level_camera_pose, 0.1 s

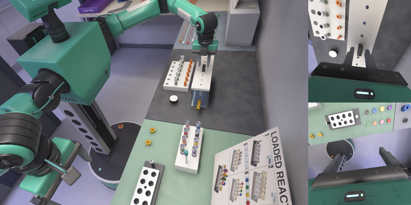R -268 427 148, 0 100 0, -28 0 -96, 110. L 171 564 743, 0 100 0, 95 0 -31, 31. Base. Camera 748, -11 74 67, 99 15 0
R433607287500600500472500404110 L543641436500600500595500469031 B500500500

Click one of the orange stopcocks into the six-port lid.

L542634441500600500590500456026
